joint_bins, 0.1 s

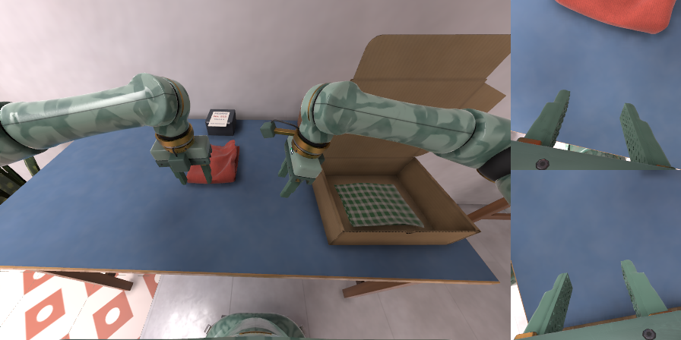R joints 95 35 -81 116 121 -100 21, 437 -73 946, 0 24 -97, 100 0 0, 53. L joints 99 41 -86 115 128 -113 114, 453 154 944, 0 -3 -100, 6 -100 3, 55. Torso joints 261. Base. Head 0 49. Camera 177 0 1292, 66 0 -75, 0 -100 0

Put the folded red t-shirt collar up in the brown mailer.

128 124 128 123 127 128 127 124 130 128 125 125 127 129 137 127 128 128 128 128 128 128
